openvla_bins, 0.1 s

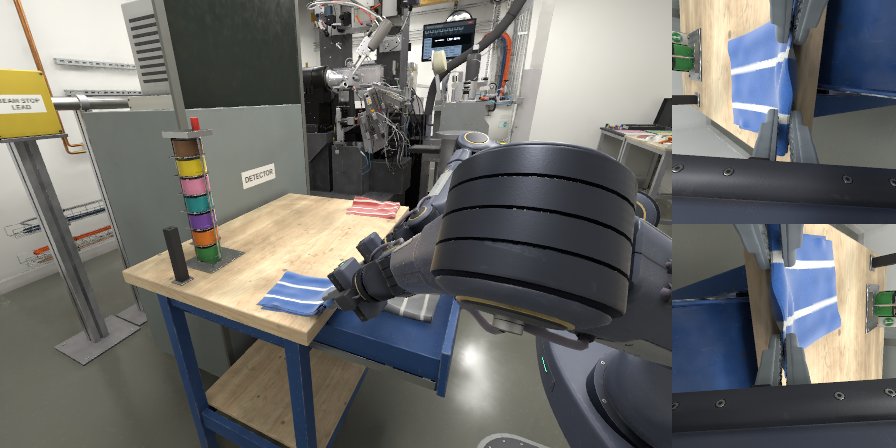R 28 132 728, -75 57 35, -61 -79 -1, 4. L -10 162 658, -53 40 75, 61 80 1, 11. Base. Camera 1247, -3 -93 -37

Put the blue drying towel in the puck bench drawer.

130 121 127 123 131 120 4 129 121 127 124 131 121 13 128 128 128
